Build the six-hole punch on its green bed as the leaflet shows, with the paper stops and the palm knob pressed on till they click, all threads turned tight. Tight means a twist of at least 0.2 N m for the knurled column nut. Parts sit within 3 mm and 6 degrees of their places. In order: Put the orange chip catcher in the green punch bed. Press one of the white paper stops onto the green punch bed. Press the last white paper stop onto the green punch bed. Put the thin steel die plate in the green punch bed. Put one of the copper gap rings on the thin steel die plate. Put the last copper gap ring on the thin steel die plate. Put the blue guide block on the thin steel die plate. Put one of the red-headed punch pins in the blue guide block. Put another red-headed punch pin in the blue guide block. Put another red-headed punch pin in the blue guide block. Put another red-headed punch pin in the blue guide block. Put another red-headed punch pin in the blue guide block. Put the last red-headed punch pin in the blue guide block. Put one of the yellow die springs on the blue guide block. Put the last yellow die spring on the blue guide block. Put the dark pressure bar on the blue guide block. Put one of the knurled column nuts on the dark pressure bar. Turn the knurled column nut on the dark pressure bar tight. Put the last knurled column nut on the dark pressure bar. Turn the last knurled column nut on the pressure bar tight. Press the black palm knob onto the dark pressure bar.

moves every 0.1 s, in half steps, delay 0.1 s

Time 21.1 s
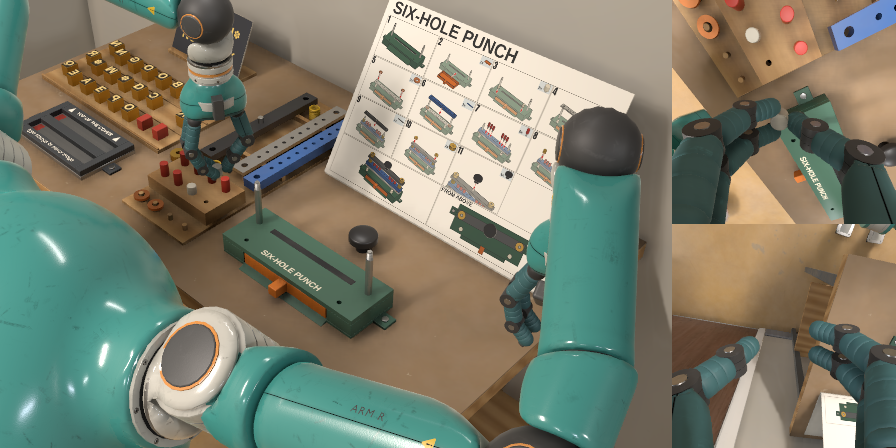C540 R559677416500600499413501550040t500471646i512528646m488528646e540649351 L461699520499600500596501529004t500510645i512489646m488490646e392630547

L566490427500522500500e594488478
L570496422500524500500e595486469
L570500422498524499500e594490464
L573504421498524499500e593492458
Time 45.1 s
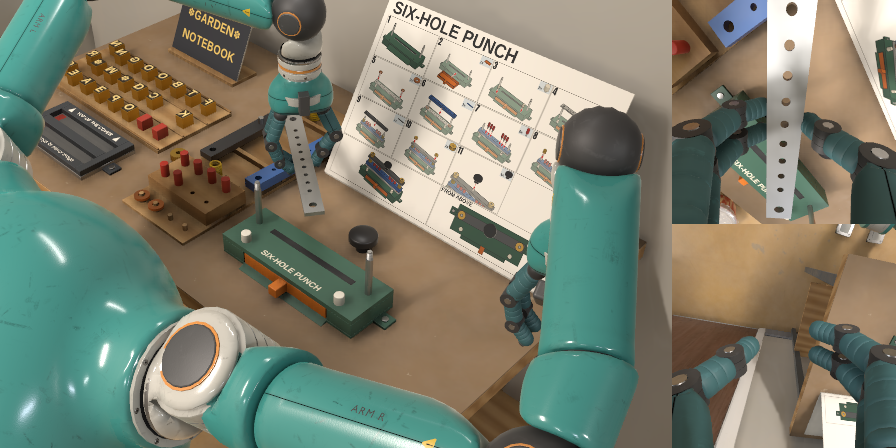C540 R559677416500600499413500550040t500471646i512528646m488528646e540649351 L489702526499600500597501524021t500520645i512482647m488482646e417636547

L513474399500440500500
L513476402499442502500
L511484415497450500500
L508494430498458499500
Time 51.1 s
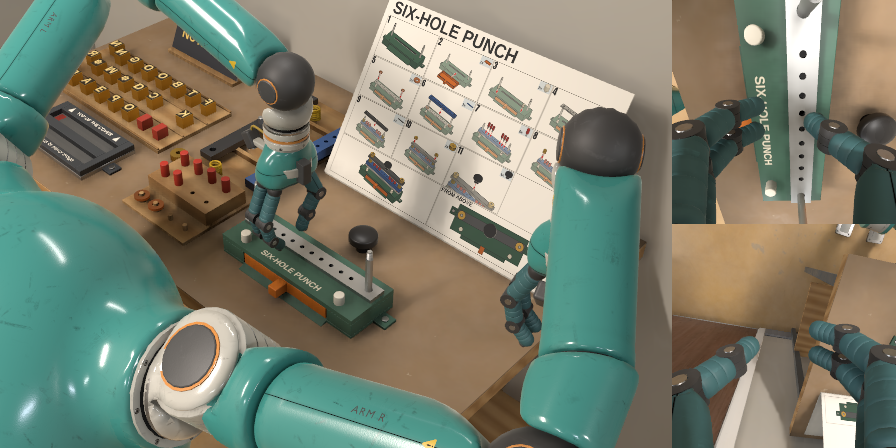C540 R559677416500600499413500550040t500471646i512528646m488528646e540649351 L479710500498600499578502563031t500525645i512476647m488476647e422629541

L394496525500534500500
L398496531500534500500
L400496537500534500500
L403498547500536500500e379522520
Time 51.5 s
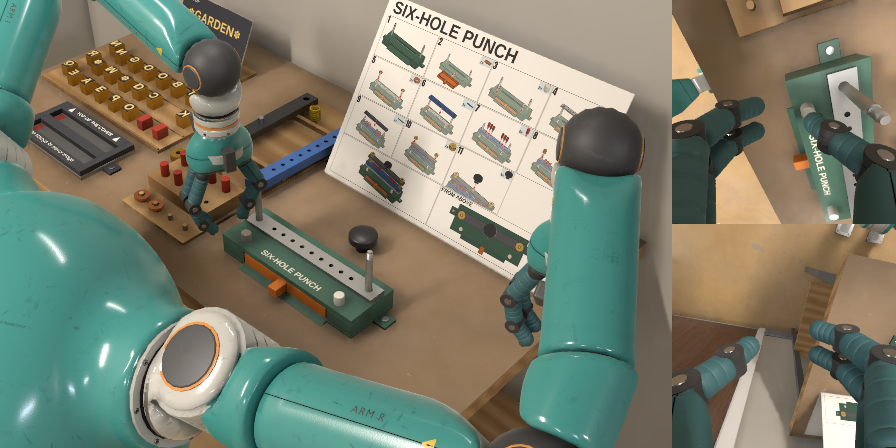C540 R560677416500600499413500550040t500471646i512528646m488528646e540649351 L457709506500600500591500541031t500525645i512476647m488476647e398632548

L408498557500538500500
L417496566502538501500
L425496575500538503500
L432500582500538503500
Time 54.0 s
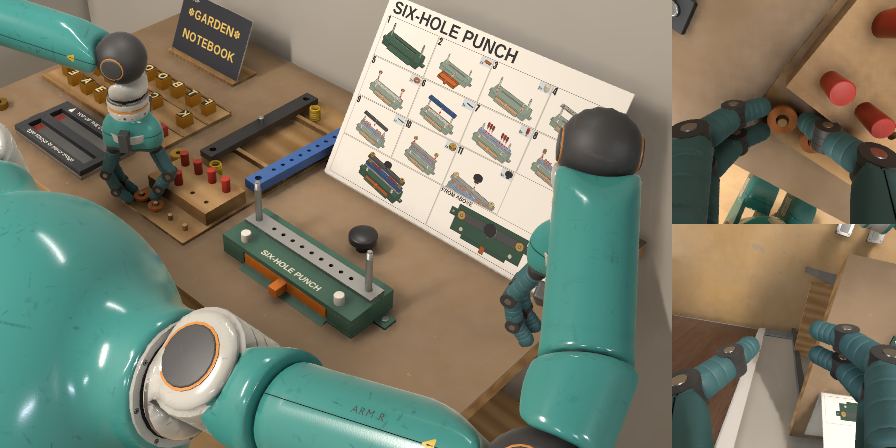C540 R559677416500600499413500550040t500471646i512528646m488528646e540649351 L426724536499600499599501487022t500520645i512481646m488481646e353650545

L500502500
Li500499501
Lt500497501i500503501m500503501
Lt500496500i500504500m500504500
Lt500495500i500505500m500505500
Lt500493499i500506499m500506499
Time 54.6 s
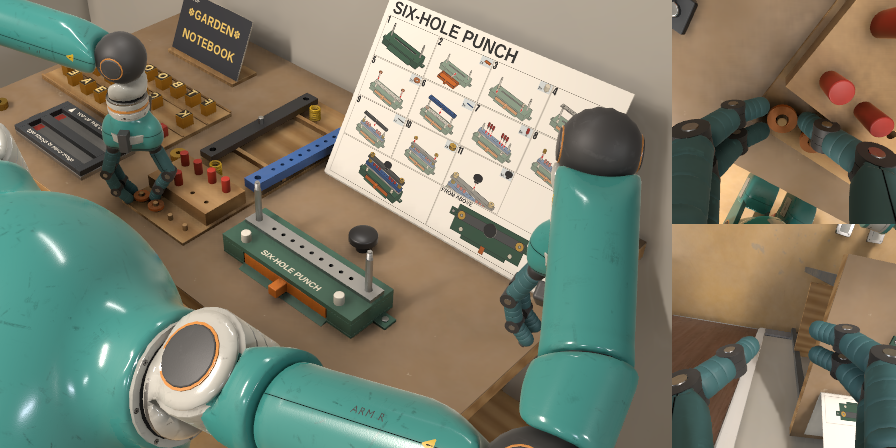C540 R559677416500600499413500550040t500471646i512528646m488528646e540649351 L426724536500600499599500487022t500520646i512481647m488481647e353650545

Li500506500m500506500
Lt500497499i500501500m500501500
Lt500494497i500503498m500503498
Li500503498m500503498
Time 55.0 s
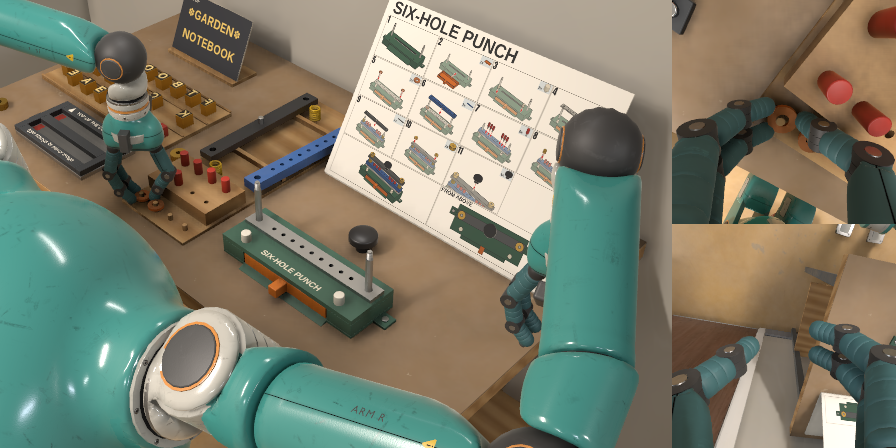C540 R559677416500600499413500550040t500471646i512528646m488528646e540649351 L426724536500600499599500487016t500518646i512485647m488485647e353650545

Lt500492498i500504499m500504499
Lt500493498i500504499
hold
hold
L500490500
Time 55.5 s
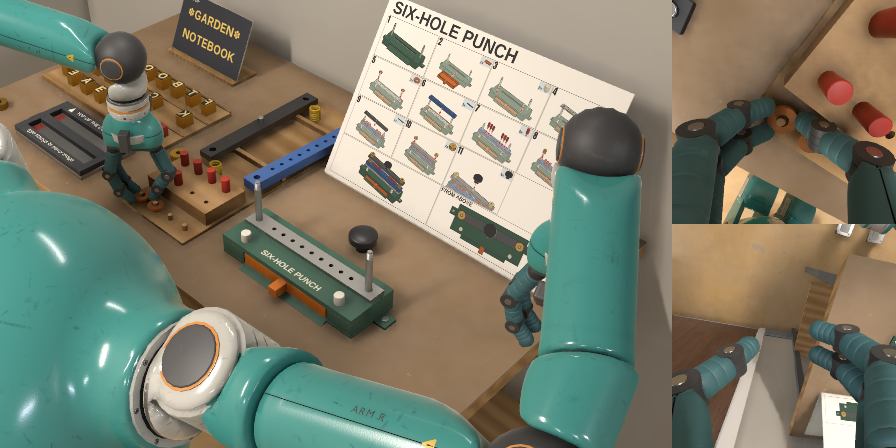C540 R559677416500600499413500550040t500471646i512528646m488528646e540649351 L426724536500600499599500487015t500517646i512485647m488485647e353650545

L504478498
L524462490
L548452477e552472517
L569448468500498500500e575460521
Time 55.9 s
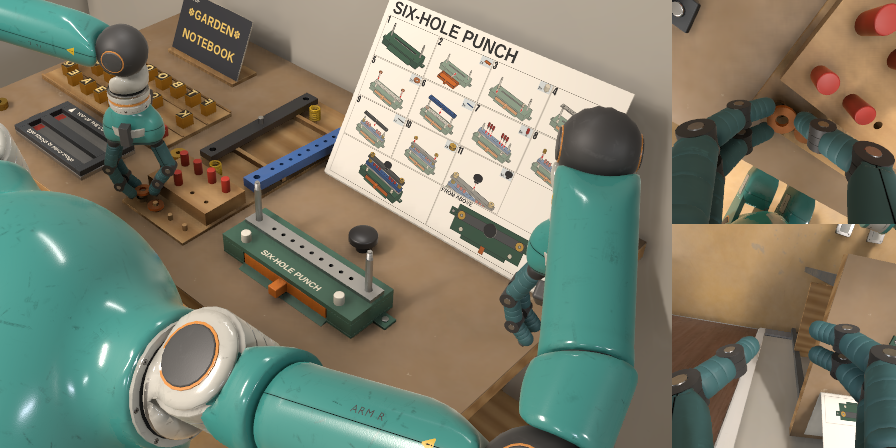C540 R559677416500600499413501550040t500471646i512528646m488528646e540649351 L428720536500600499599500487015t500517646i512485647m488485647e355649545

L581450464e591456520
L584452461m500505498
L587450461
L587452461
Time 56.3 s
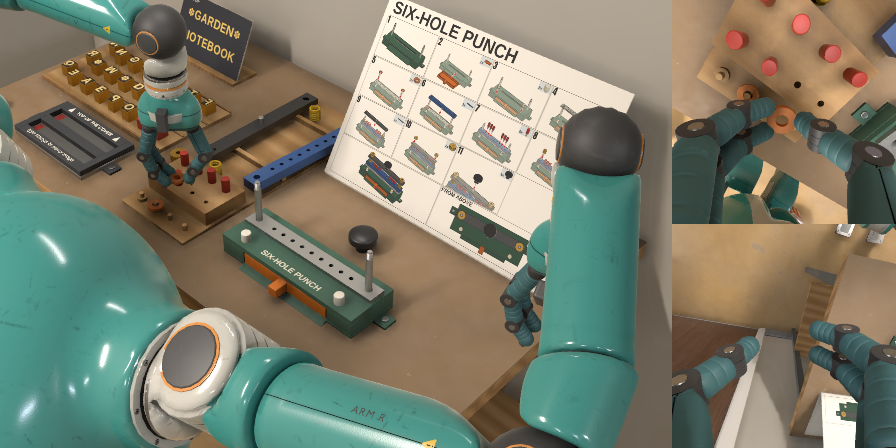C540 R559677416500600499413501550040t500471646i512528646m488528646e540649351 L444709528499600500599501488015t500517646i512485647m488485647e374640550

L585452460
L581454462e586462485
L577460464e581464479
L565482470500498500500
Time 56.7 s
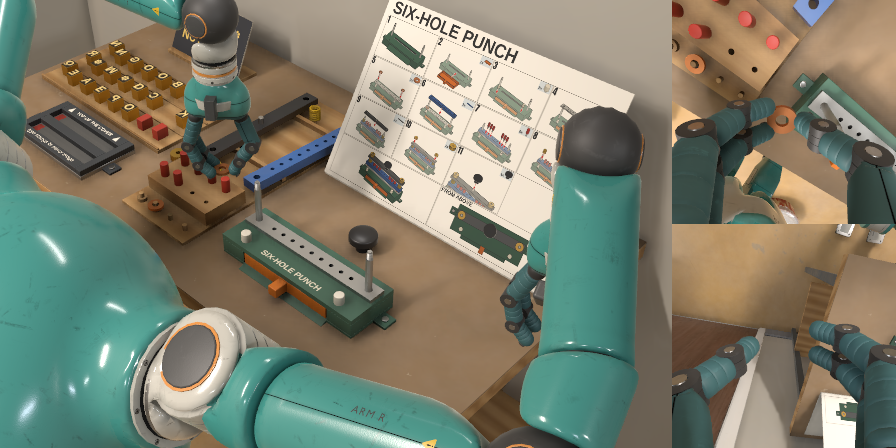C540 R559677416500600499413501550040t500471646i512528646m488528646e540649351 L465697519499600500599501488015t500517646i512485647m488485647e399630547

L548504477
L525516488
L510520497500500497500
L502514501
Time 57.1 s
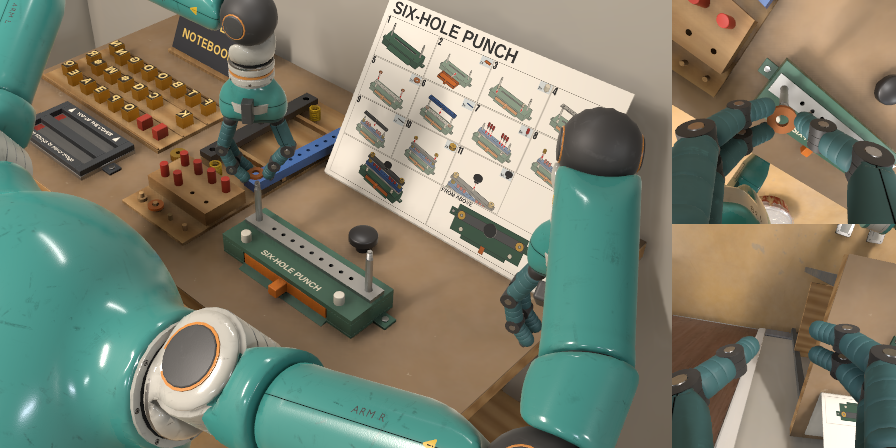C540 R560677416500600499413500550040t500471646i512528646m488528646e540649351 L474698515499600500599501489015t500517646i512485647m488485647e407630546

L499506502
hold
hold
hold
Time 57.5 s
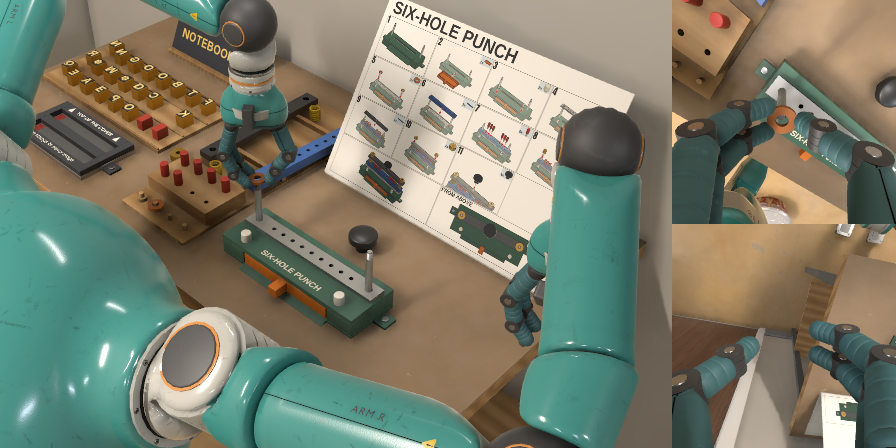C540 R559677416500600499413500550040t500471646i512528646m488528646e540649351 L474699515500600500599500489015t500517646i512485647m488485647e407630546

hold
L498502499
L498506499
L499510502
L499512502
L500512500
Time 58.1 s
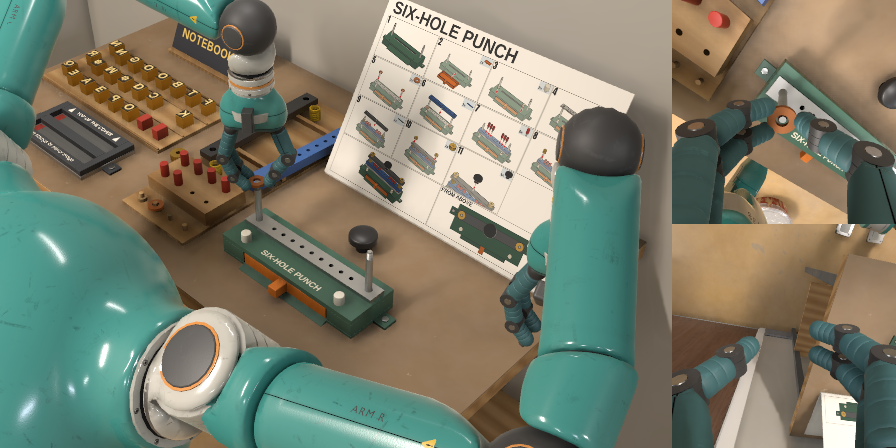C540 R559677416500600499413500550040t500471646i512528646m488528646e540649351 L473701515500600500599500489015t500517646i512485647m488485647e407631547

L501512498
L501510498
L500508500
hold
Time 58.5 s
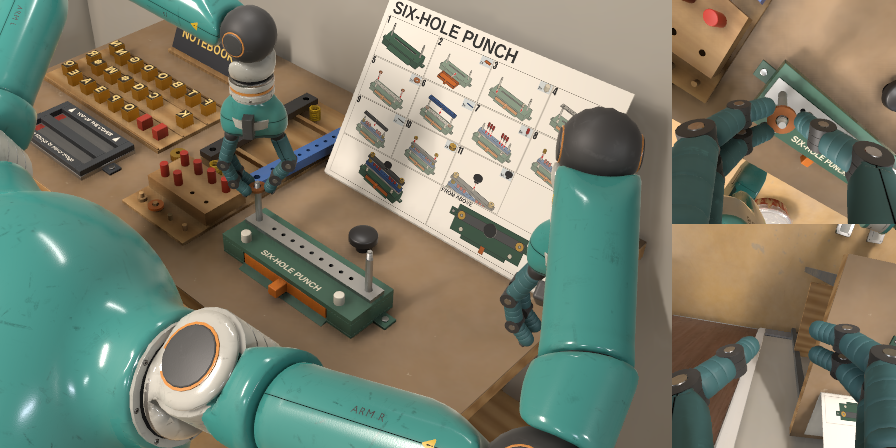C540 R559677416500600499413500550040t500471646i512528646m488528646e540649351 L473703515500600500599500489015t500517646i512485647m488485647e407632547

L500502503
hold
L498502499
hold
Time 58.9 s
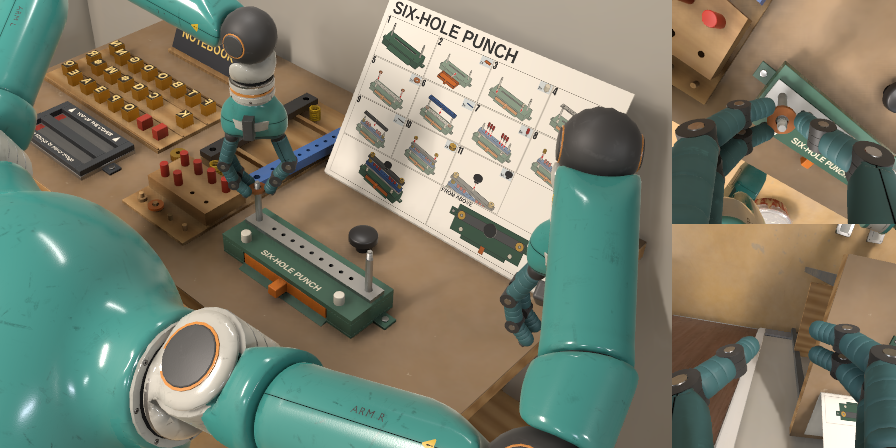C540 R559677416500600499413500550040t500471646i512528646m488528646e540649351 L473704516500600500599500489015t500517646i512485647m488485647e407632547

L501502498
hold
L502504501
hold
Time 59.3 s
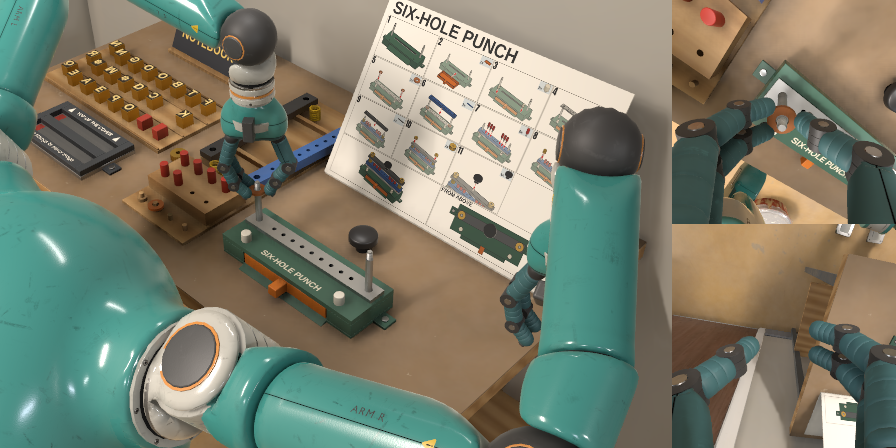C540 R559677416500600499413500550040t500471646i512528646m488528646e540649351 L473704515500600500599500489015t500517646i512485647m488485647e407632547

L499502502
hold
hold
L500502500
L500508500
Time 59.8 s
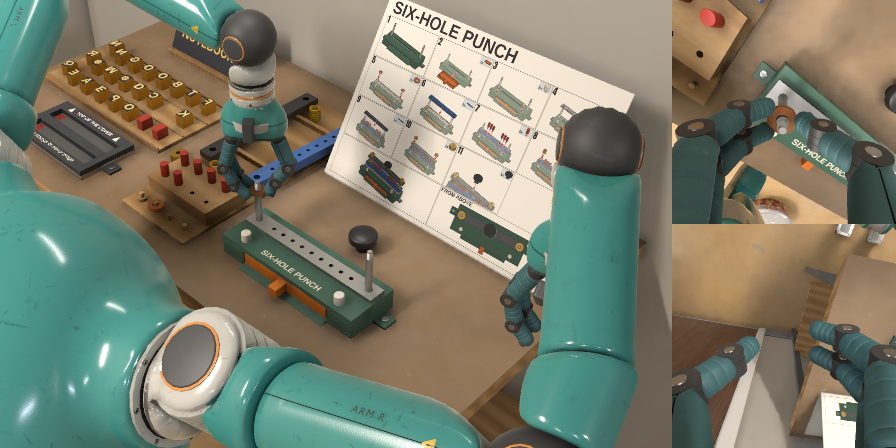C540 R559677416500600499413500550040t500471646i512528646m488528646e540649351 L473705516500600500599500489015t500517646i512485647m488485647e407633548

L500516500
L500524500
L501532498
L501534498e509506501
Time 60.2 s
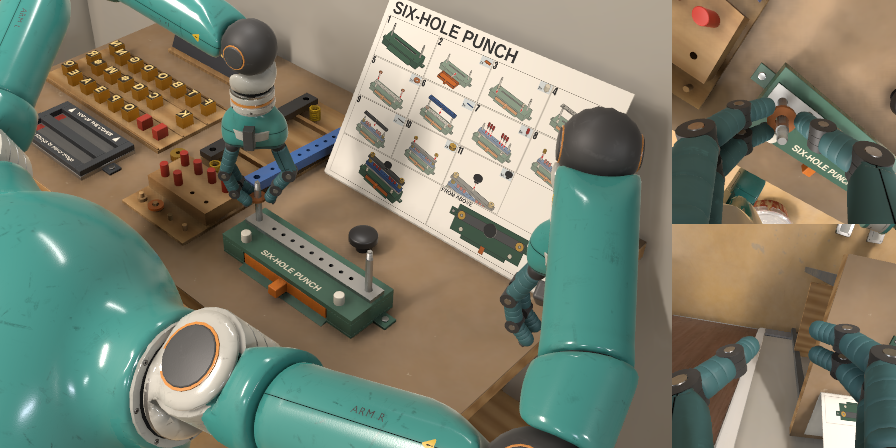C540 R559677416500600499413500550040t500471646i512528646m488528646e540649351 L473710515500600500599500489015t500517646i512485647m488485647e409635548

L498532499
L500524500
L500520500
hold
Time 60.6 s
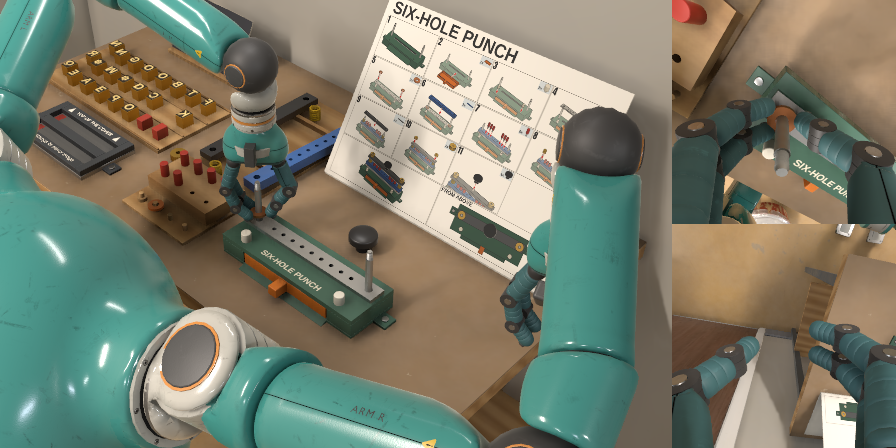C540 R559677416500600499413500550040t500471646i512528646m488528646e540649351 L473715515500600500599500489015t500517646i512485647m488485647e410636549

hold
L500500500
hold
Lt500496499m500504499
Lt500499500i500501500m500501500
Lt500501500i500499500m500499500
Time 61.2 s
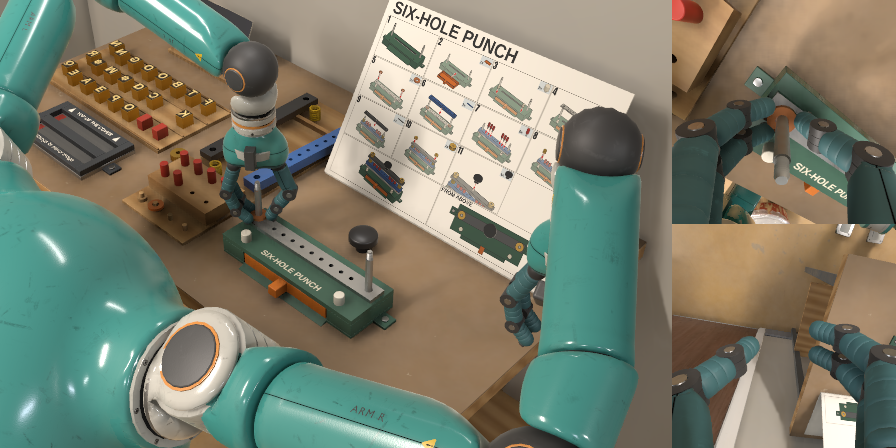C540 R559677416500600499413500550040t500471646i512528646m488528646e540649351 L473716515500600500599500489015t500517646i512485647m488485647e410636549

Lt500502500i500498500m500498500
Lt500503500i500496500m500496500
Lt500504500i500496500m500496500
hold
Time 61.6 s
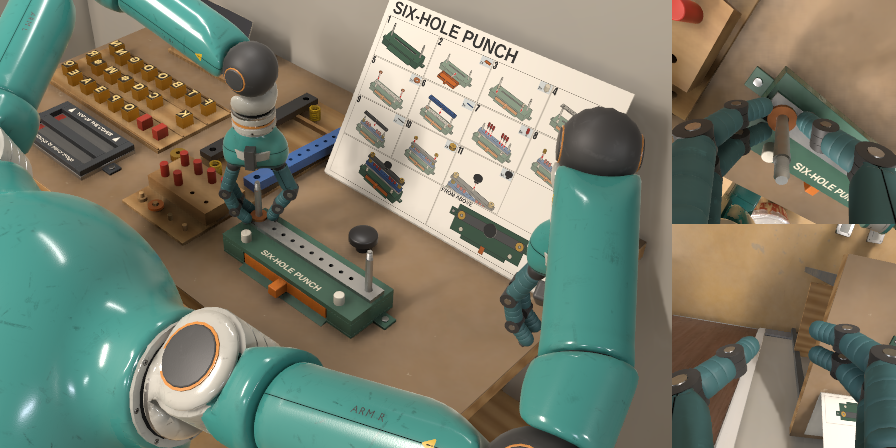C540 R559677416500600499413500550040t500471646i512528646m488528646e540649351 L473716515500600500599500489022t500520646i512481647m488481647e410636549

Lt500503500
Lt500502500
hold
L500498500
L498490499
L495482494500504500500t500499500i500499500m500499500
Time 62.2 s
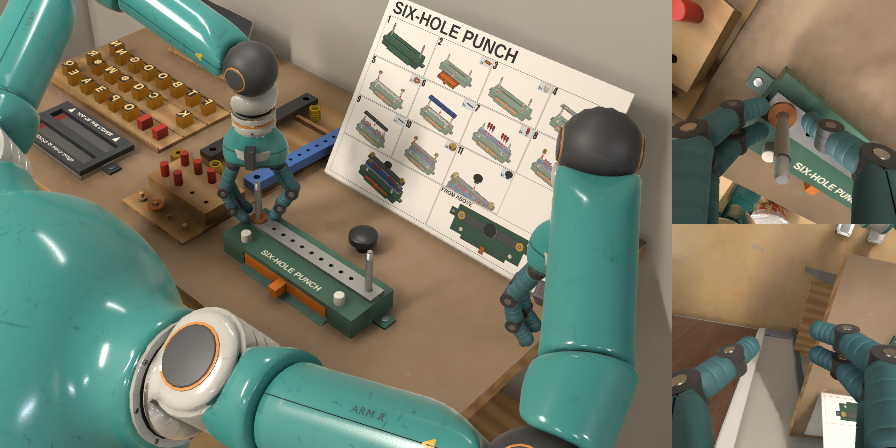C540 R559677416500600499413500550040t500471646i512528646m488528646e540649351 L473715515500600500599500489026t500523646i512480647m488480647e410636549

L481478479500510500500
L469480468500516500500
L470486469500516500500
L472494478500514500500
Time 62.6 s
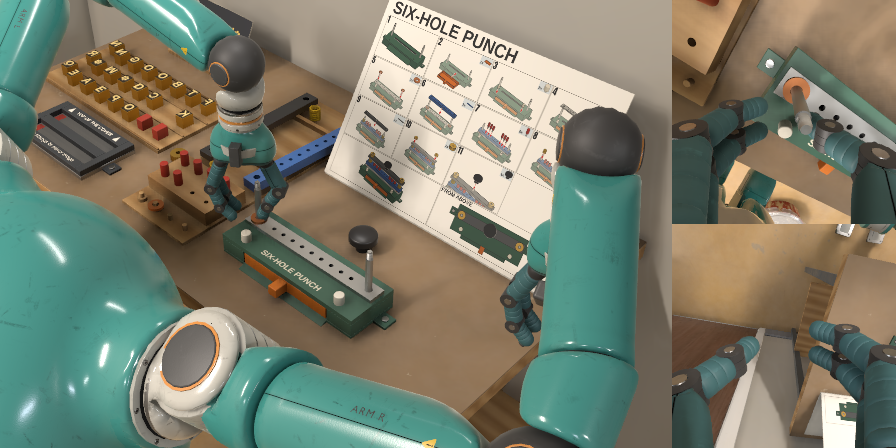C540 R559677416500600499413500550040t500471646i512528646m488528646e540649351 L468711510500600500598500479026t500522646i512479647m488479647e407634548

L458496487499518502500
L441494500499522502500
L427492524500522500500e415504509
L421494547500522500500e392512507
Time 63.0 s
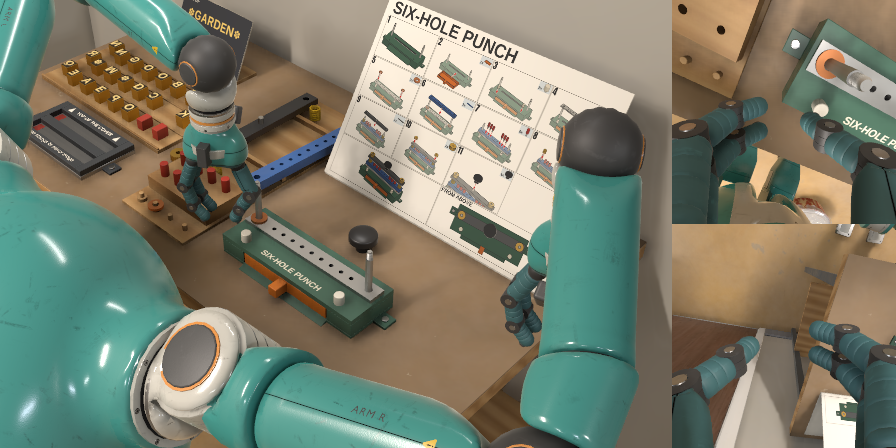C540 R560677416500600499413500550040t500471646i512528646m488528646e540649351 L459710509500600500594500467026t500522646i512479647m488479647e401634549

L421496559500520500500
L424498566500518503500
L428506567502516501500
L435518564502514501500
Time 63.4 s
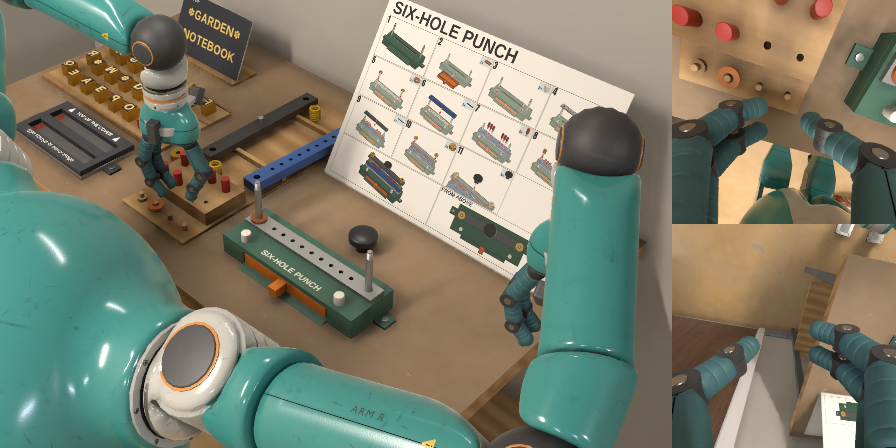C540 R559677416500600499413500550040t500471646i512528646m488528646e540649351 L442709522500600499589500454026t500522646i512479647m488479647e376639550

L451534546499510502500
L470544528500506500500
L488538514
L498526503
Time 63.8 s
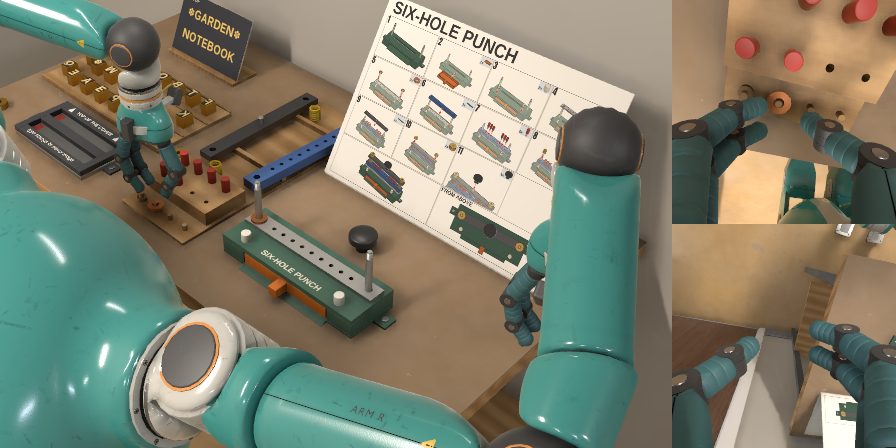C540 R559677416500600499413500550040t500471646i512528646m488528646e540649351 L432717530500600499585500448026t500522646i512479647m488479647e360647547

hold
L500504500
hold
hold
L500506500t500499500i500501500m500501500
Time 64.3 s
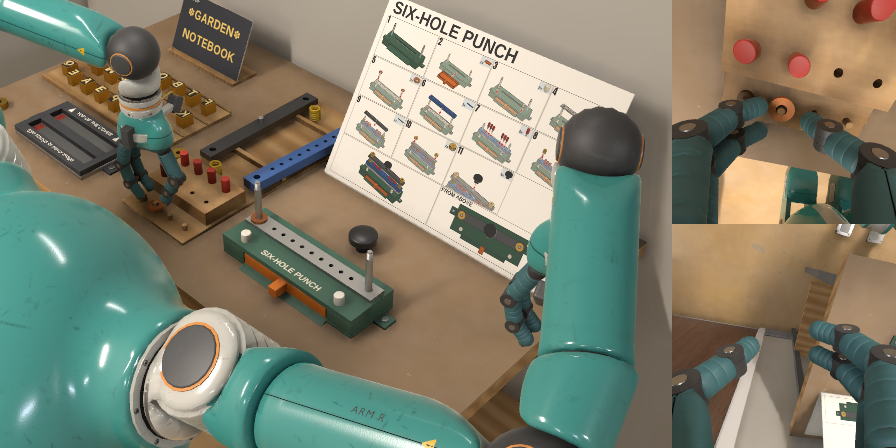C540 R559677416500600499413500550040t500471646i512528646m488528646e540649351 L432719530500600500585500448026t500522646i512479647m488479647e361647548

L500514500t500495499i500504499m500504499
L500520500t500499500i500501500m500501500
L500522500t500499500i500501500m500501500
L498520499499500502500
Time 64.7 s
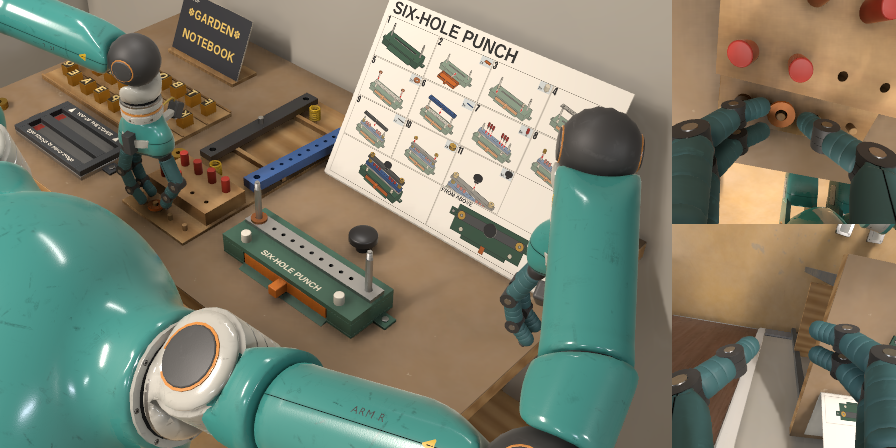C540 R559677416500600499413500550040t500471646i512528646m488528646e540649351 L432723530500600500585500448022t500520645i512481647m488481647e361648548

L500514500
L500508500
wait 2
L500504500500500500500t500495500i500505500m500505500
hold
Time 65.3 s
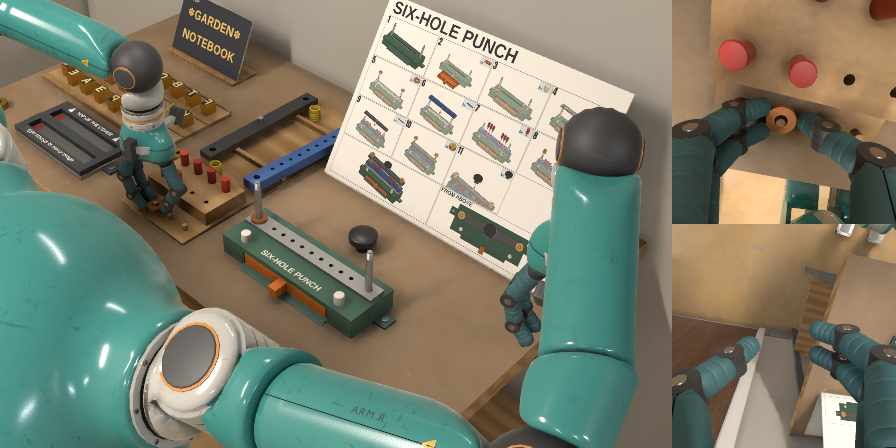C540 R559677416500600499413500550040t500471646i512528646m488528646e540649351 L432724530499600499585500448022t500520646i512481647m488481647e362648549

Lt500495500i500505500
Li500505500m500506500
Lt500499499i500500499m500507499
Li500500499
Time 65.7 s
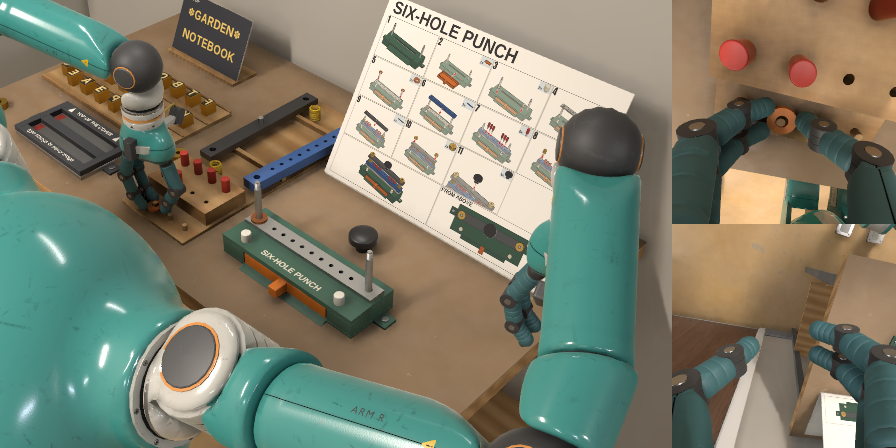C540 R559677416500600499413500550040t500471646i512528646m488528646e540649351 L432724530499600500585500448018t500518646i512485647m488481647e362648549

Lm500508499
Lt500496499i500504500m500504499
Lt500493498i500506499m500505498
hold
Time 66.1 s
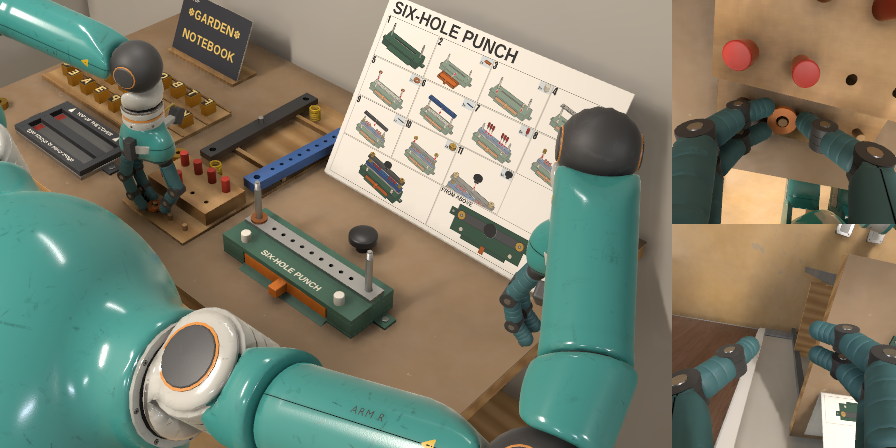C540 R559677416500600499413500550040t500471646i512528646m488528646e540649351 L432724531499600500585501448017t500518646i512485647m488482647e362648549

Lm500506498
hold
hold
L501488498
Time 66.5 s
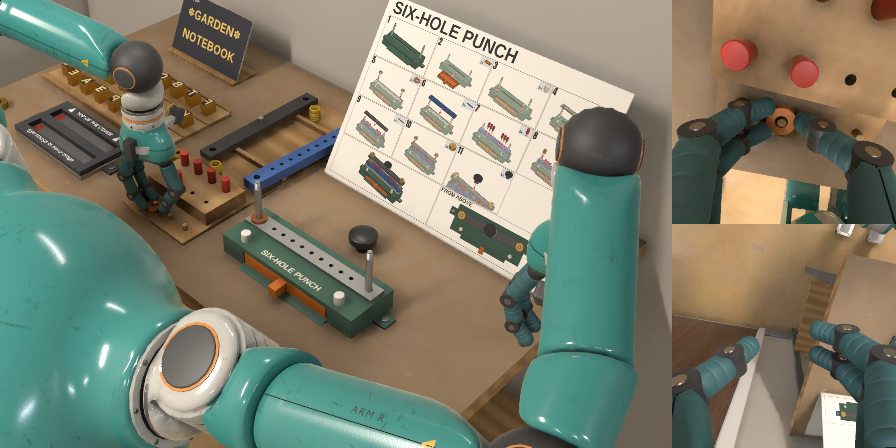C540 R559677416500600499413500550040t500471646i512528646m488528646e540649351 L432724530499600500585501448015t500516645i512485647m488483647e362648549

L505472496
L523456485e523478502
L545446471e556466508
L570452456e590458512
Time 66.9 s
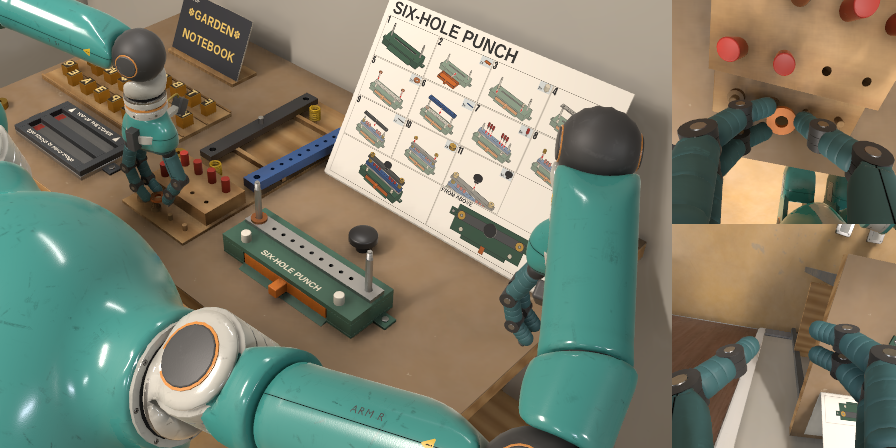C540 R559677416500600499413501550040t500471646i512528646m488528646e540649351 L437716527499600500585500448015t500517645i512486647m488483647e367644549

L582466446e610460511
L590472441e623462503
L593474438e621464495
L593472438e616466484
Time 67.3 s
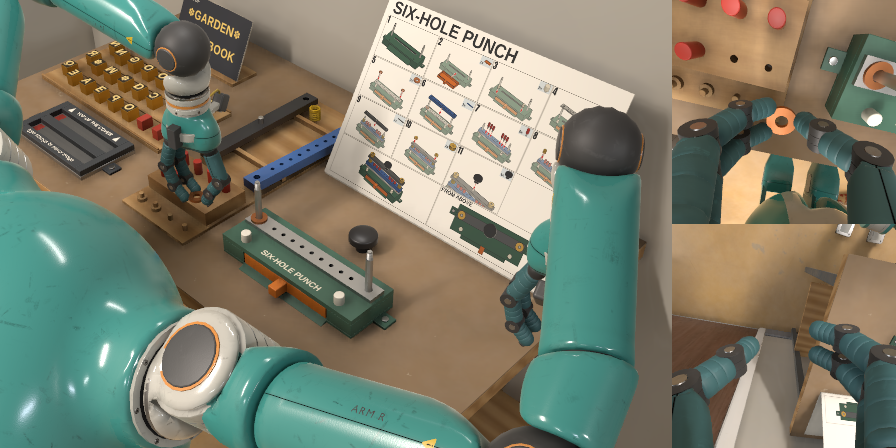C540 R559677416500600499413501550040t500471646i512528646m488528646e540649351 L456709515499600500585501448015t500517645i512486647m488483647e392636550

L589474440e609472474
L589474440e605476466
L591472440500498500500e604480461
L590472441e597484456
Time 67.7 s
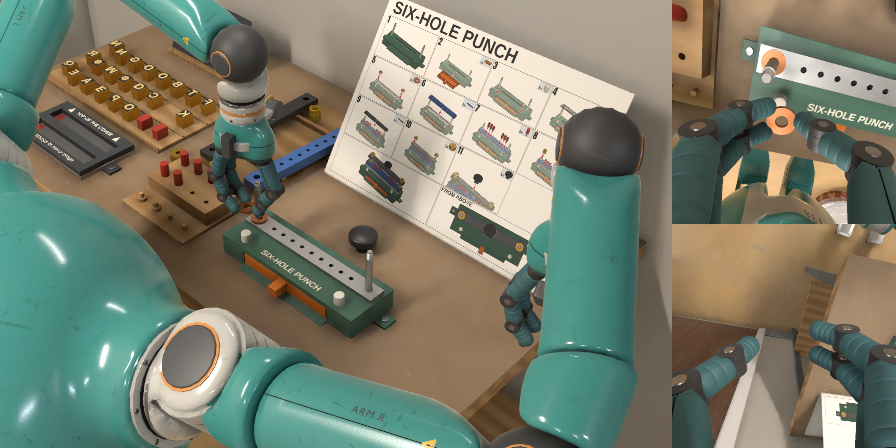C540 R559677416500600499413501550040t500471646i512528646m488528646e540649351 L476703503498600500586501449015t500517645i512486647m488483647e416630544

L591474440e592486450
L590474439e585490445
L589472440e582494440
L590474441e578498435
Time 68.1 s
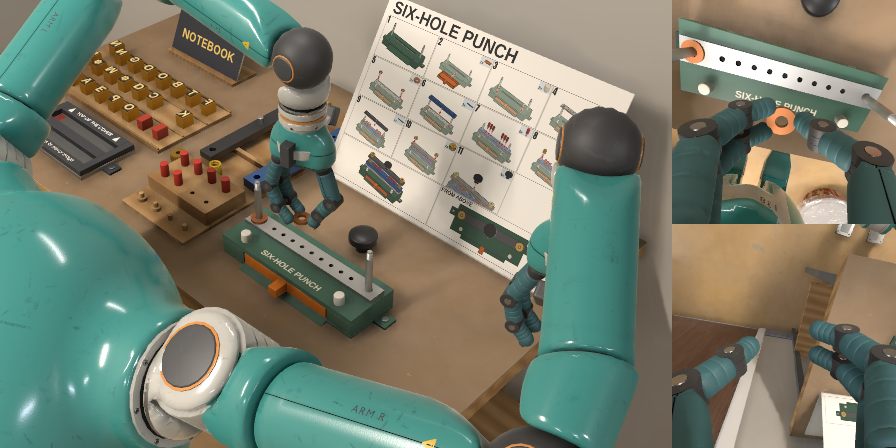C540 R559677416500600499413501550040t500471646i512528646m488528646e540649351 L495697490498600500586501449015t500517645i512486647m488483647e436628532

L588478442
L573494451
L555512463
L531524480
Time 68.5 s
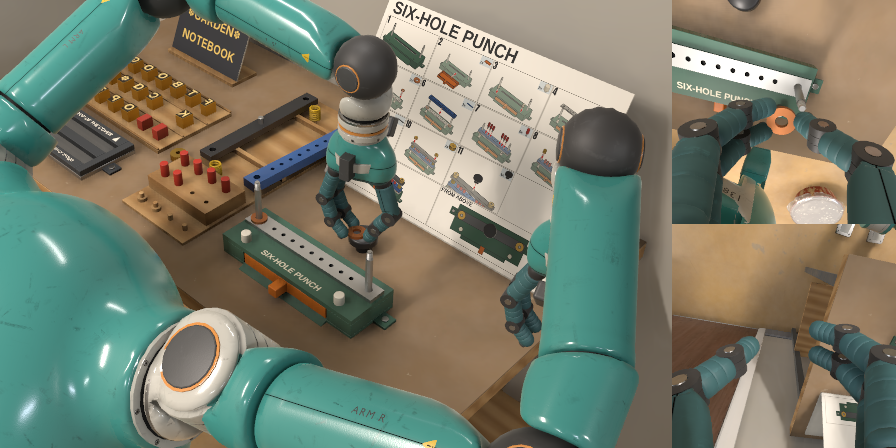C540 R560677416500600499413501550040t500471646i512528646m488528646e540649351 L512696479498600500586502449015t500517645i512486647m488483647e450630519

L512524494
L502514501
hold
Li500506497m500504499
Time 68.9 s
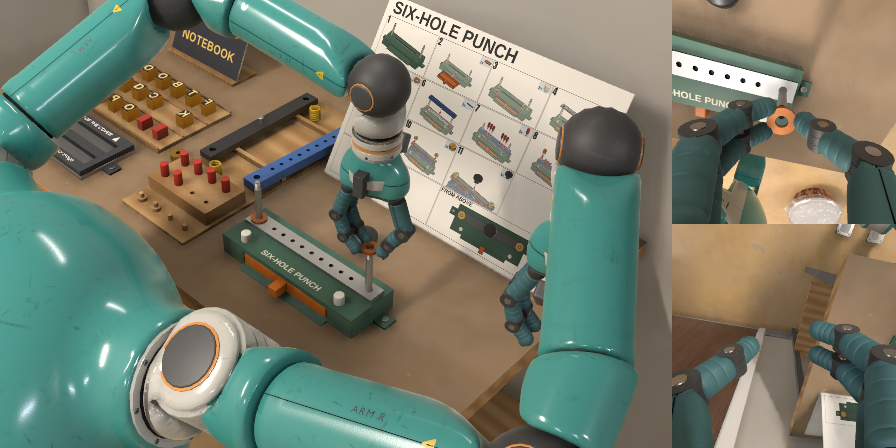C540 R559677416500600499413500550040t500471646i512528646m488528646e540649351 L513699479499600500586501449015t500517645i512486647m488483647e451632518

L500500500
hold
L500504500
L500506500
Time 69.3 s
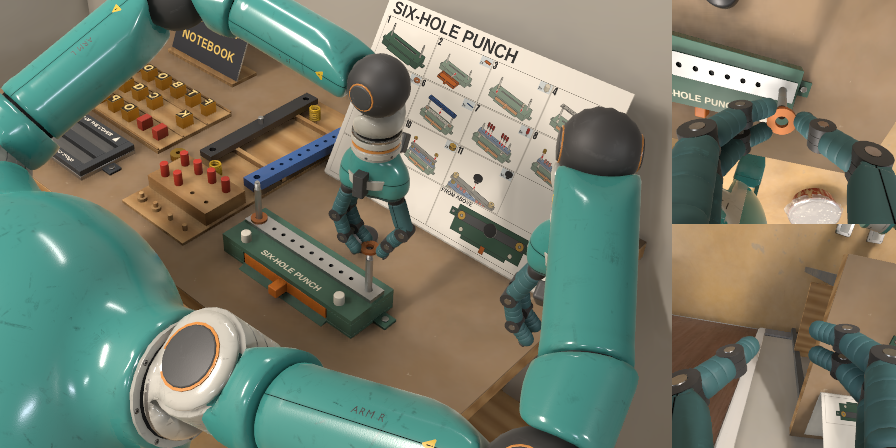C540 R559677416500600499413500550040t500471646i512528646m488528646e540649351 L513699479499600500586501449015t500517646i512486646m488483647e451632519

L499508502
L500510500
L502512501
L500512500
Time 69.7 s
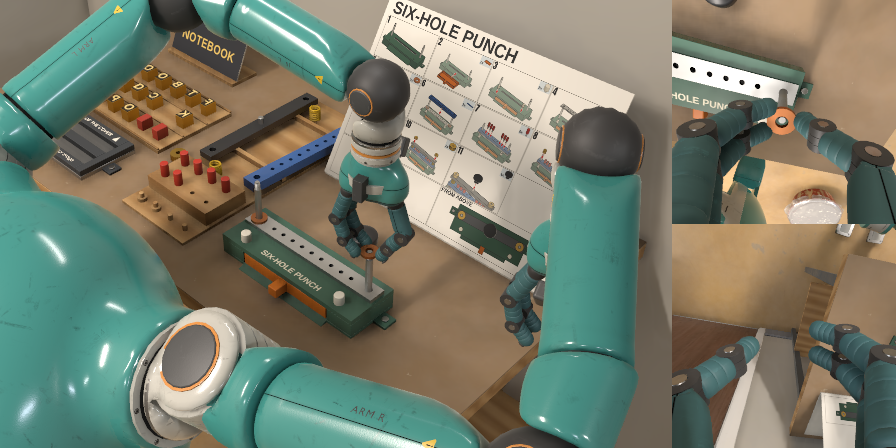C540 R559677416500600499413500550040t500471646i512528646m488528646e540649351 L513701479499600500586501449015t500517646i512486646m488483647e452633519

L500510500
L500508500
L500508500
L500506500
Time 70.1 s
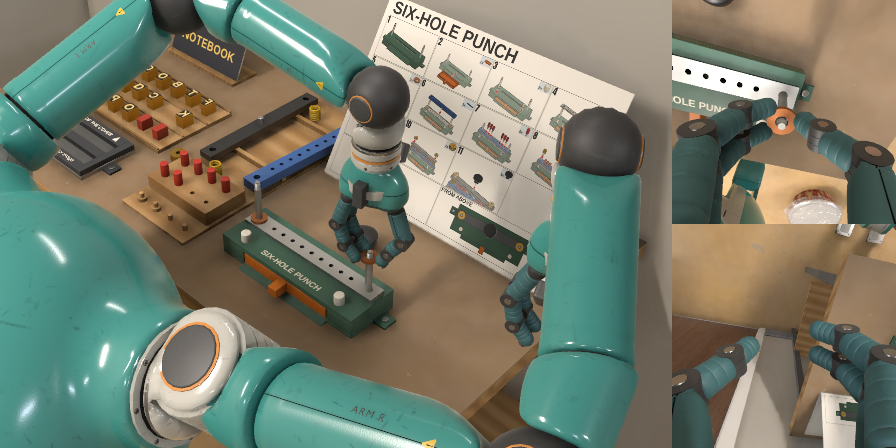C540 R559677416500600499413500550040t500471646i512528646m488528646e540649351 L513703479499600500586501449015t500517646i512486646m488483647e452634519

hold
L500502500
hold
L498502499i500505499
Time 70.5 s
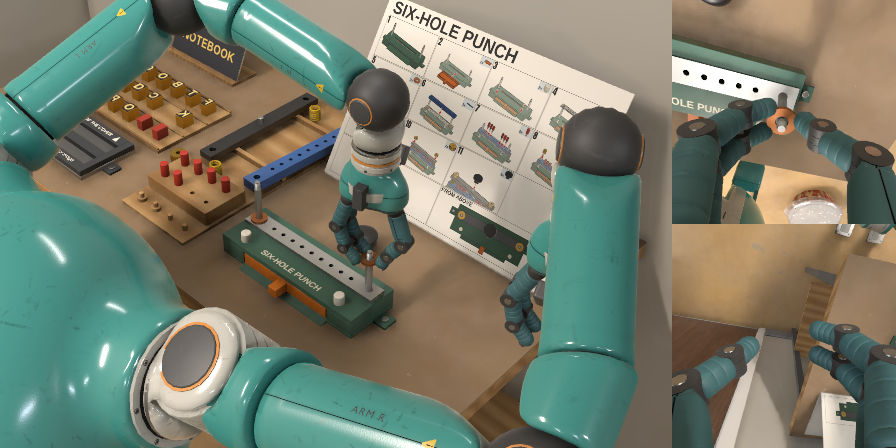C540 R559677416500600499413500550040t500471646i512528646m488528646e540649351 L513704479499600500586501449015t500517646i512486646m488483647e452634519

L501502498
hold
L500504500t500495498
hold
